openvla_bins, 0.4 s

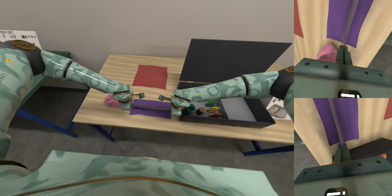R 157 69 613, 4 34 94, 11 -94 33, 2. L -106 44 629, 3 34 94, -11 94 -34, 2. Base. Head 5 55. Camera 606, 0 -57 -82

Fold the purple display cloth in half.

126 147 135 133 128 128 0 126 147 135 134 128 128 0 128 128 128 128 128
